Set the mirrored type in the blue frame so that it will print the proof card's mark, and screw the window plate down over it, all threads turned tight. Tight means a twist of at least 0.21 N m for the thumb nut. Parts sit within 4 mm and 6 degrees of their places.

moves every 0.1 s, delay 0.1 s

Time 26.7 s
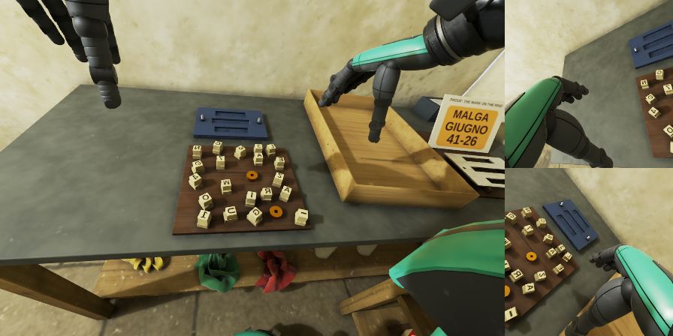C545 R545539328500600500456500590096t515488623i521606624m504606625r487607622l472604602e615501246 L461524309500600500544500410096t515512623i521394624m504394625r487393622l472396602e402495238 E472532

hold
E490501
E466502
E431504
E399506
E379507
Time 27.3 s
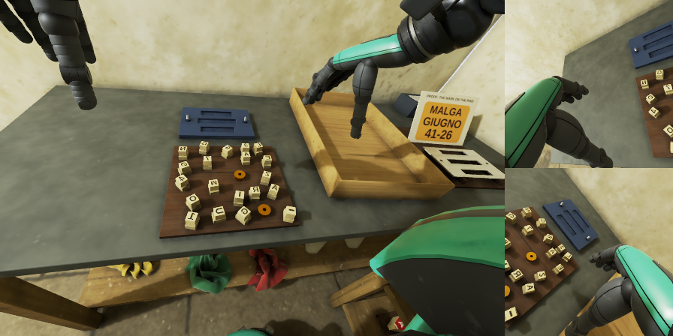C545 R535539333500600500447500585096t515488623i521606624m504606625r487607622l472604602e613501258 L453525305500600501553500415096t515512623i521394624m504394625r487393622l472396602e402495229 E466532

E378507
E396506
E430504
hold
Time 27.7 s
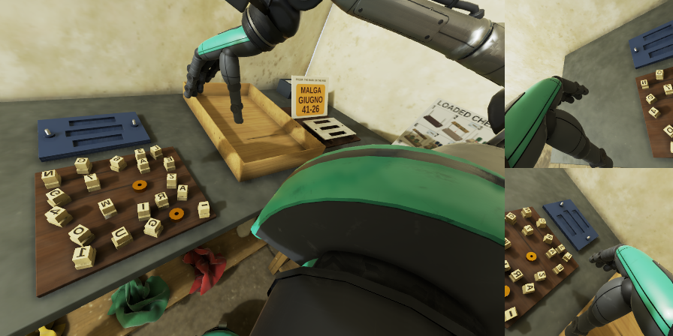C540 R483541339500600500414500551096t515488623i521606624m504606625r487607622l472604602e586503309 L422526276500600501586500450096t515512623i521394624m504394625r487393622l472396602e413497185 E439534

hold
hold
hold
hold
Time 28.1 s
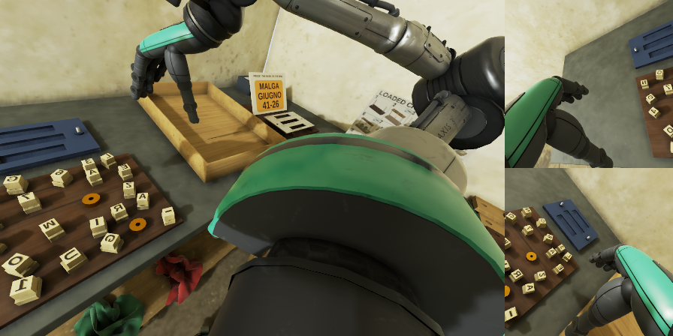C539 R468541336500600500408500539096t515488623i521606624m504606625r487607622l472604602e575503320 L417527266500600501592500462096t515512623i521394624m504394625r487393622l472396602e419498174 E431534

hold
R500499500 L500499500
hold
R501498500e499507499 L501498500e499504501
Re499513498 Le499508503
Re497519498 Le497513504
Re496521498 L500497500e498513505
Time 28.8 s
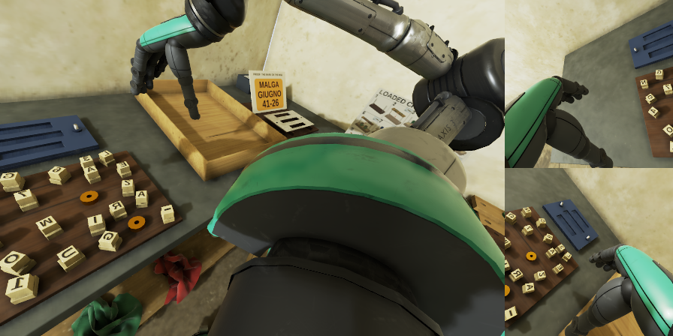C539 R469539336500600500408500539096t515488623i521606624m504606625r487607622l472604602e575503319 L418525266500600500592500462096t515512623i521394624m504394625r487393622l472396602e420497175 E431534

Re495523498 Le497516506
R500499500e494524498 Le497516506
Re493523499 L501499499e497516506
Re493520500 L500500500e498514506
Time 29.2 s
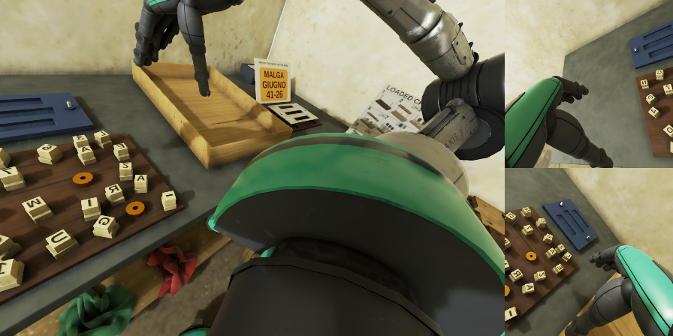C539 R475529334500600500408500539096t515488623i521606624m504606625r487607622l472604602e579502316 L423514264500600501592500461096t515512623i521394624m504394625r487393622l472396602e423493175 E431534

R500500500e494516500 L500500500e498512505
Re496511500 L500500500e498509504
hold
hold
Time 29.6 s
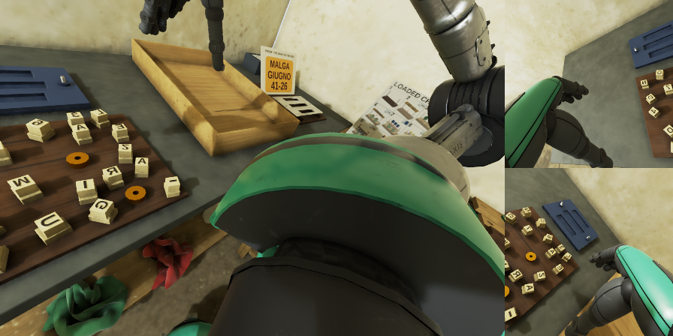C539 R480520332500600500408500540096t515488623i521606624m504606625r487607622l472604602e581500314 L427506263500600500592500461096t515512623i521394624m504394625r487393622l472396602e426489176 E431534

hold
hold
hold
hold
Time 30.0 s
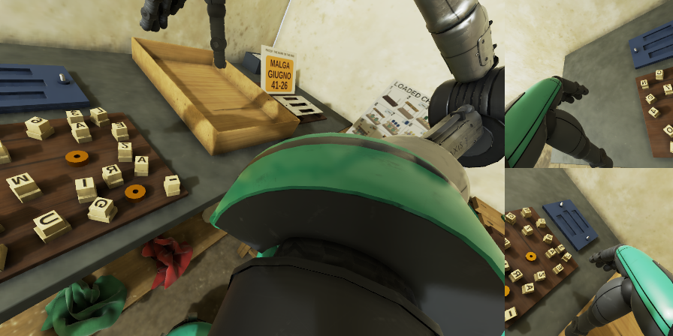C539 R480520332500600500408500540096t515488623i521606624m504606625r487607622l472604602e581500314 L427506263500600501592501461096t515512623i521394624m504394625r487393622l472396602e426489176 E431534

hold
L496502498499502500500
L485507494498505499500e498503487
L470515489497510498500e497505475
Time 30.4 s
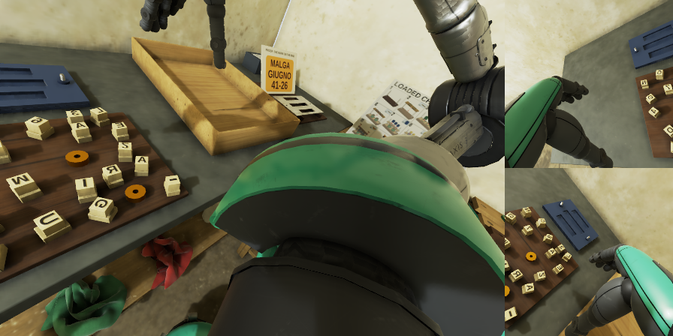C539 R480520332500600500408500540096t515488623i521606624m504606625r487607622l472604602e581500314 L427506263500600500592500460096t515512623i521394624m504394625r487393622l472396602e426490176 E431534

L456522482497514498500e497509464
L447528475497518498500e497513456
L443532469499520498500e499517452
L445534465501519499500e502518451
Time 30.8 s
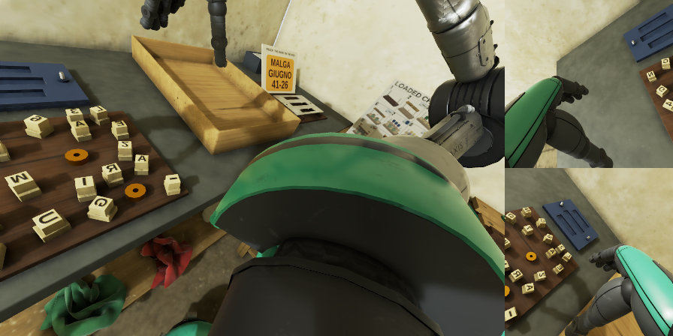C539 R480520332500600500408500540096t515488623i521606624m504606625r487607622l472604602e581500313 L412513256502600495583496444096t515512623i521394624m504394625r487393622l472396602e425492163 E431534

L451535464503517500500e504520454
L459530468504514502500e506518461
L470524475504511502500e506514471
L483515484503506502500e504510482
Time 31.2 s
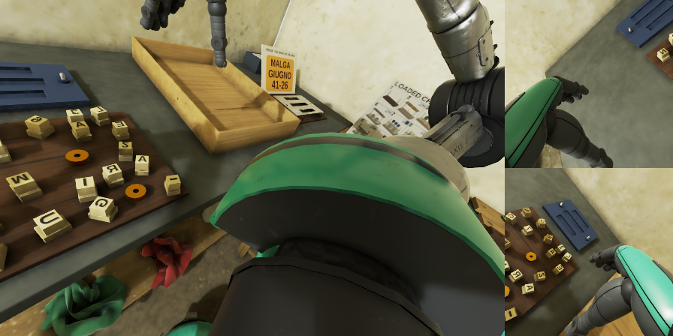C539 R480520332500600500408500540096t515488623i521606624m504606625r487607622l472604602e582500314 L391527243502600498567497426096t515512623i521394624m504394625r487393622l472396602e426500145 E431534

L493506493e502504492
hold
hold
hold
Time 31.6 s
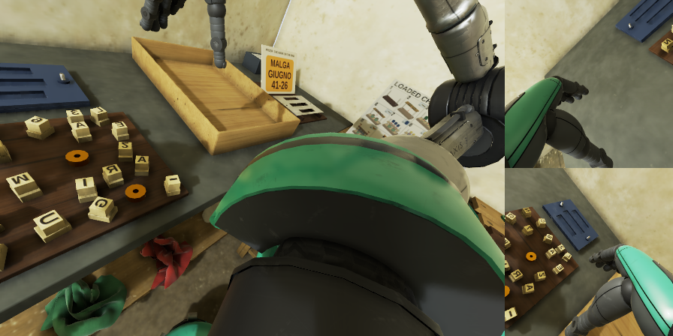C539 R480520332500600500408500540096t515488623i521606624m504606625r487607622l472604602e581500314 L386531239500600500563500422096t515512623i521394624m504394625r487393622l472396602e427503140 E431534

hold
hold
R500500501499499501500
R498500503498498502500
R496500506496496504500e498514513
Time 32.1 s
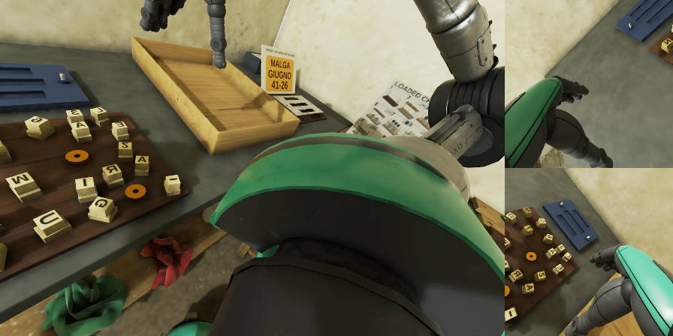C539 R480520332500600500408500539096t515488623i521606624m504606625r487607622l472604602e581501314 L386531239500600500563500422096t515512623i521394624m504394625r487393622l472396602e427503141 E431534

R494500508494495506500e496521519
R492501509492493507500e494527523
R488503510491491508500e490529526
R483505509491488508500e485531530
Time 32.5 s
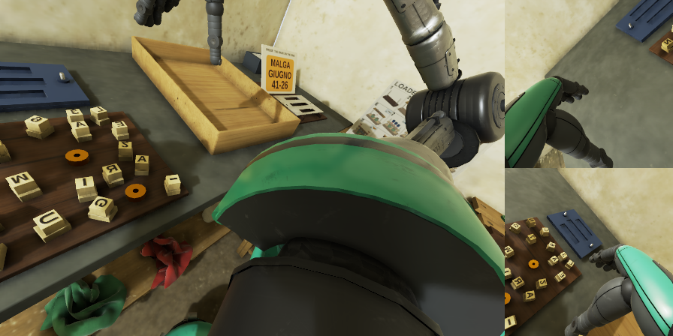C539 R477520335493599491406496533096t515488623i521606624m504606625r487607622l472604602e580508320 L386531239500600500563500422096t515512623i521394624m504394625r487393622l472396602e427503140 E431534

R477506507491486509500e479532532
R472508504491484509500e472532532
R465509499492482508500e465531532
R459510493494480507500e455527532 L500500500
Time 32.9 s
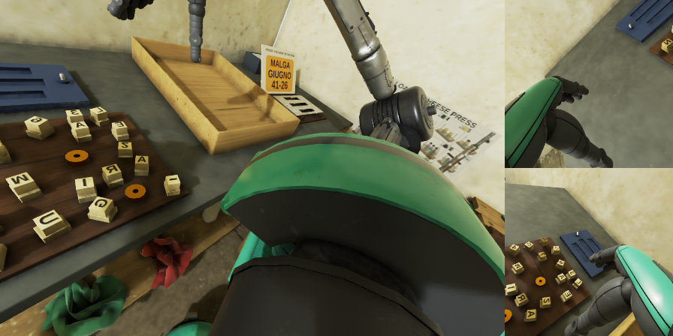C539 R468523337484596476402487516096t515488623i521606624m504606625r487607622l472604602e572521333 L386531239500600500563500422096t515512623i521394624m504394625r487393622l472396602e427503140 E431534

R454509486496479506500e450521530
R451508479498478505500
R449507473501478504500e442506520
R449506467503478502500e440498514 Le501498500
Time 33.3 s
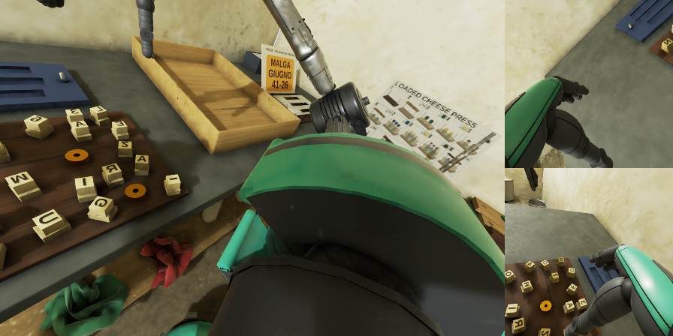C540 R450526332485592465403479488096t515488623i521606624m504606625r487607622l472604602e552529345 L386531239500600500563500422096t515512623i521394624m504394625r487393622l472396602e427503140 E431534

R451505462506479502500e441490508
R455504460509480501500e445484503
R459504461511481501500e447479497
R465503463513483500500e453477493
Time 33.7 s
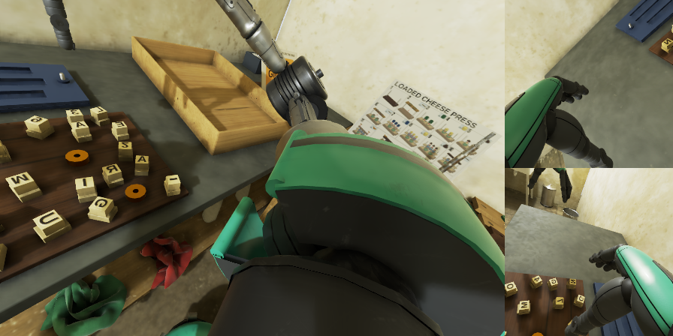C539 R431529318494595468412480457096t515488623i521606624m504606625r487607622l472604602e528526348 L387531239500600500563500422096t515512623i521394624m504394625r487393622l472396602e428502140 E431534

R470502465513485501500e459474490 L501497500500501500500
R476503470513488500500e466477489
R479502476512490500500e472478487 Le500500500
R484501481511492500500e477479487
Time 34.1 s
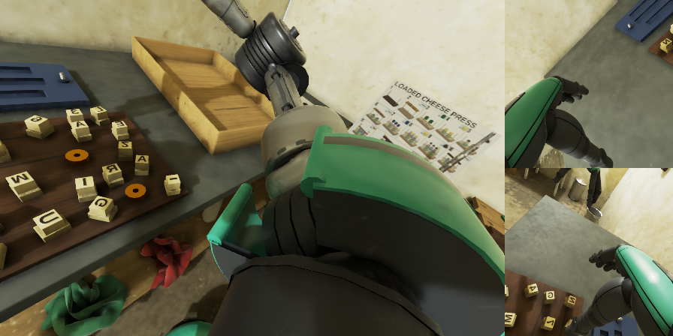C539 R418530305499599485423490436096t515488623i521606624m504606625r487607622l472604602e510517345 L387531239500600500562500422096t515512623i521394624m504394625r487393622l472396602e427502141 E431534

R488502486509494501500e484482489
R492500490507496501500 L500499500
R496500495504498501500
R499500498
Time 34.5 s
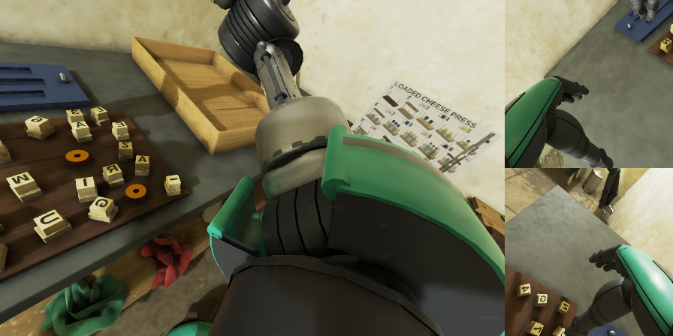C539 R412531299500600499430499429096t515488623i521606624m504606625r487607622l472604602e503510340 L386531239500600500562500422096t515512623i521394624m504394625r487393622l472396602e428502141 E431534

hold
R500499500500500500500
hold
hold
hold
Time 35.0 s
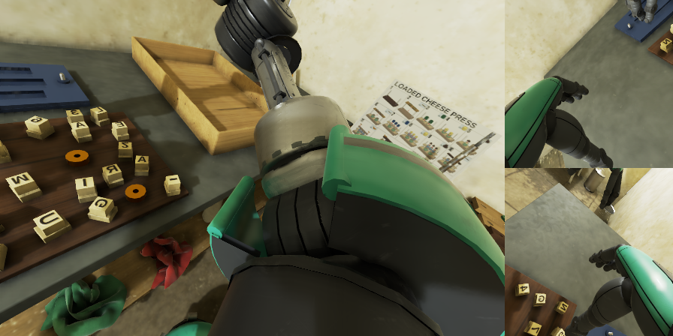C539 R411531299500600500430500428096t515488623i521606624m504606625r487607622l472604602e502509340 L386531239500600500562500422096t515512623i521394624m504394625r487393622l472396602e427502141 E431534

E501500
E514495
E541486
E576474
E610462
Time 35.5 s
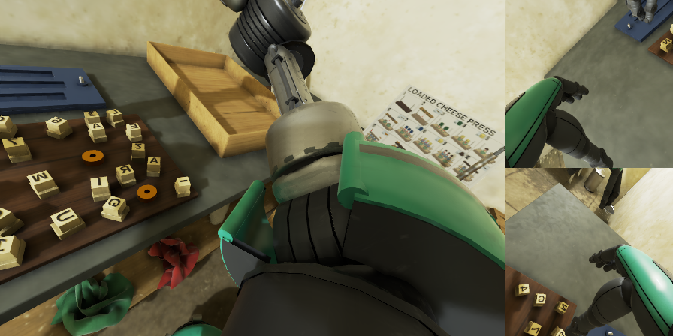C540 R417531305500600500425500434096t515488623i521606624m504606625r487607622l472604602e511509339 L388531248500600500555500417096t515512623i521394624m504394625r487393622l472396602e420502146 E436533

E634454
E645450
E642451
E625457
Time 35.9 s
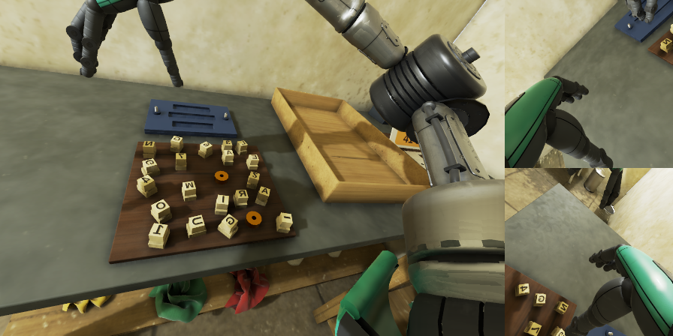C540 R468531333500600500402500482096t515488623i521606624m504606625r487607622l472604602e565509314 L412531299500600500505500400096t515512623i521394624m504394625r487393622l472396602e389502195 E466522

E595467
E558480
hold
hold
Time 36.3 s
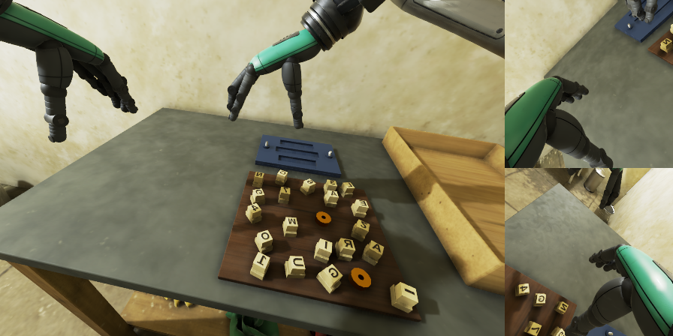C536 R508532335500600500402500519096t515488623i521606624m504606625r487607622l472604602e592510282 L444532323500600500469500405096t515512623i521394624m504394625r487393622l472396602e385503234 E488515

hold
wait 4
Ri499500500m500491500r500498500
Ri497500500m500470494r500475500l501490505
Ri495500500m501447474r501445484l504460505
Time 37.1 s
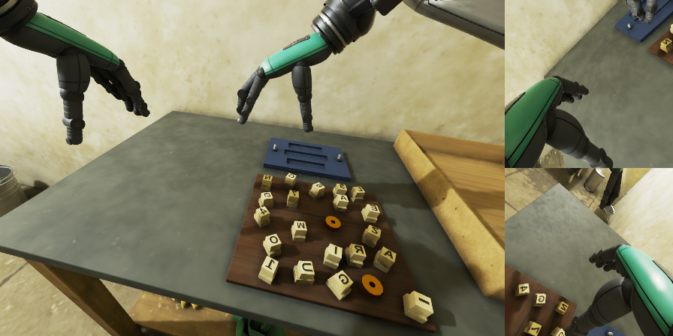C536 R510532335500600500402500520096t515488623i521606624m504605625r487606622l472604602e594510280 L446532324500600500467500406096t515512623i521394624m504394625r487393622l472396602e385503236 E490514

Ri495500500m502448453r502440459l507438484
Rm502468456r503460446l506447457
Rr501486460l503474455
Rm501499492r501498482l500496471
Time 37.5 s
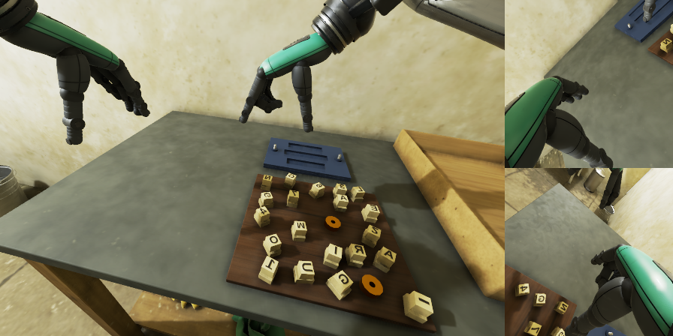C536 R510532335500600500402500520072t515488623i516605624m506545583r489542585l478543589e594510280 L446532324500600500467500406096t515512623i521394624m504394625r487393622l472396602e385503236 E490514

Rm500500498r500500495l500500493
Rl501500498
Rl501500498
hold
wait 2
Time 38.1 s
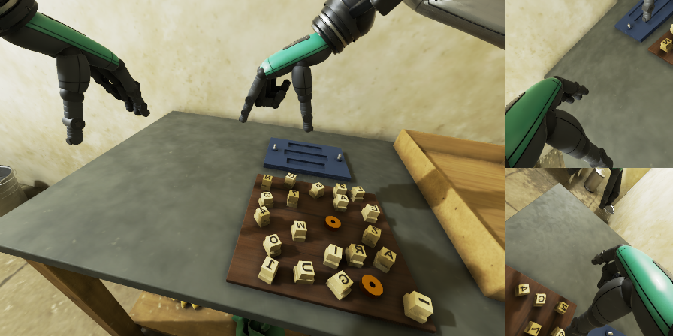C536 R510532335500600500402500520072t515488623i515605624m506544575r490540566l479539560e594510280 L446532324500600500467500406096t515512623i521394624m504394625r487393622l472396602e385503236 E490514

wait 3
R499500497500494500500t500503501i500492502
R499500494500488500500t500508502i500486502
R498500492500483500500t500511501i500484501
R498499491500482500500t500512501i500488500
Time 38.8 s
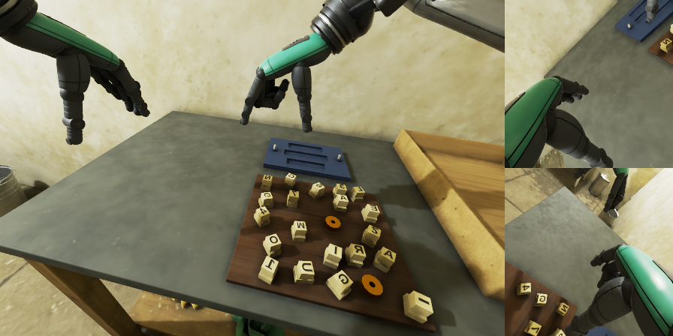C536 R510532334500600500401500513065t515490624i515598625m506544575r490540566l479539560e593511281 L446532324500600500467500406096t515512623i521394624m504394625r487393622l472396602e385503236 E490514

R498501492500483500500t500510500i500490500e492499505
R498503493500485500500t500510500i500488500e494501504
R499510495499488500500t500510500i500488500e496504504
R499518495499490500500t500510500i500489500
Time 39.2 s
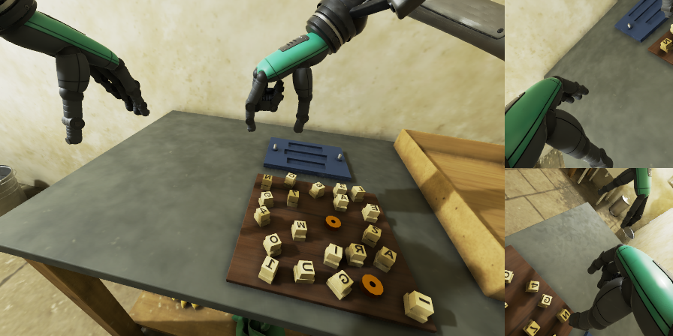C536 R509532330500600500401500489044t515504625i515582626m506544575r490540566l479539560e590511283 L446532323500600500467500406096t515512623i521394624m504394625r487393622l472396602e385503236 E490514

R499527496500493500500t500509500i500495500
R499535496500494500500t500509500i500495500
R500538497500496500500t500509500i500496500
R500537498500497500500t500501499i500495499e506514500
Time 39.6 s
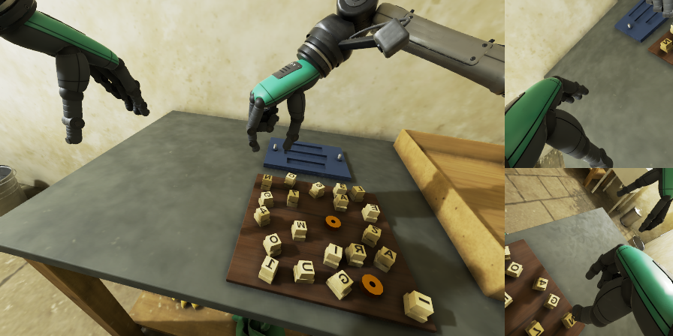C536 R509543329500600500402500478027t515516625i515573626m506544574r490540566l479539560e591516284 L446532324500600500467500406096t515512623i521394624m504394625r487393622l472396602e385503236 E490514

R500531499t501513497i502483496m500500498r500500498l500501498e505509499
R500523499t500504500i500499500m500500499r500500501l500501500
R500512499t500510499i500493499r500500499l500500499
Rt501520495i502486495m500500497r500501498l500500498
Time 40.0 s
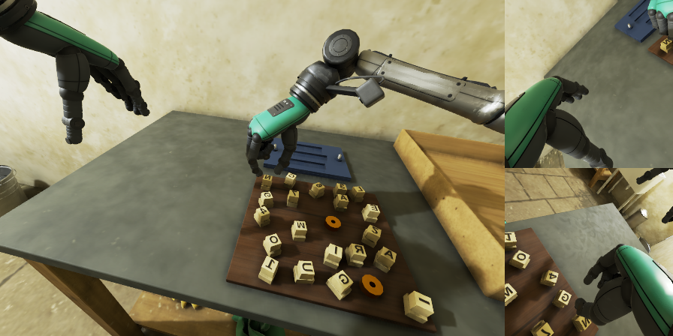C536 R509556328500600500403500475011t516526623i517561624m506544573r490540565l479539559e593521284 L446532324500600500467500406096t515512623i521394624m504394625r487393622l472396602e385503236 E490514

Rt499498501i499505501m500500501r500500501l500500501
Rr500500501l500500501
Rt499487503
hold
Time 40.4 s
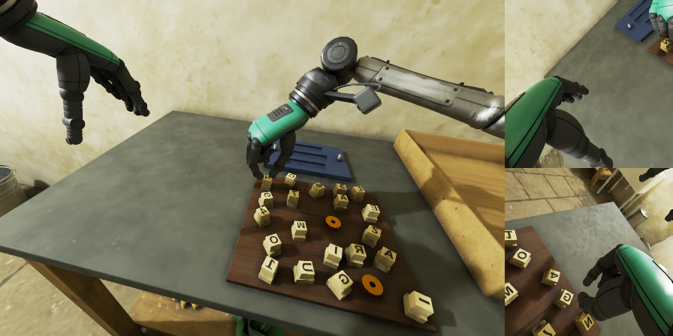C536 R509557328500600500403500475009t515530624i516564625m506544573r490540566l478539559e593521284 L446532324500600500467500406096t515512623i521394624m504394625r487393622l472396602e385503236 E490514

R500500500
R501500500
R505501499
R508502497500501500500
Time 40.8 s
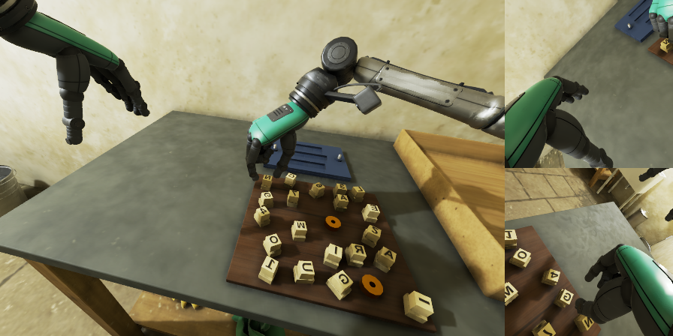C536 R509557328500600500403500475017t515524624i515569626m506544574r490540566l478539559e593521284 L446532324500600500467500406096t515512623i521394624m504394625r487393622l472396602e385503236 E490514

R507505498
R503509499
R500514500
R499517499
